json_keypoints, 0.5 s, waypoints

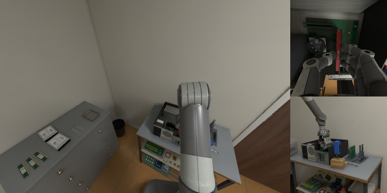R 585 -94 935, 0 -6 -100, -35 -93 5, 12, tips 0 -19 176, 30 16 179, 0 16 178, -30 16 178. Base. Camera 26 166 1701, 79 9 -61, 11 -99 0
{"arm": {"points": [585.4, -87.6, 1054.6, 590.8, -79.7, 934.0, 579.6, -109.3, 935.7], "thumb": [0.0, -18.9, 175.7], "index": [30.3, 15.9, 178.5], "middle": [0.0, 16.0, 178.4], "ring": [-30.3, 16.1, 178.3]}, "base": [0.0, 0.0, 0.000]}

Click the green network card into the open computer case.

{"arm": {"points": [585.4, -87.5, 1055.6, 593.1, -73.3, 934.6, 577.3, -115.3, 937.0], "thumb": [0.0, -25.0, 175.0], "index": [30.3, 22.4, 177.8], "middle": [0.0, 22.5, 177.7], "ring": [-30.3, 22.6, 177.6]}, "base": [-0.1, 0.0, 0.000]}
